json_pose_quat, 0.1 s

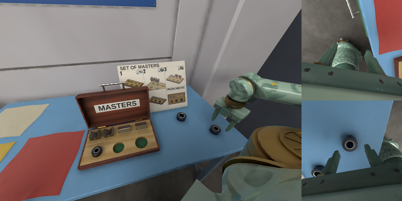R 229 -515 873, 0 0 -100, -98 18 0, 63. L 405 290 909, 1 -1 -100, 51 -86 1, 70. Base. Head -38 38. Camera 189 -53 1261, 62 -48 -62, -62 -79 0
{"right": {"position": [0.229, -0.515, 0.873], "rotation": [0.003, 0.641, -0.768, 0.000], "gripper": 0.063}, "left": {"position": [0.405, 0.290, 0.909], "rotation": [0.006, 0.964, 0.265, 0.005], "gripper": 0.070}, "base": [0.000, 0.000, 0.000], "head": [-0.663, 0.664]}

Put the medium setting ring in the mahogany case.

{"right": {"position": [0.233, -0.515, 0.861], "gripper": 0.060}}
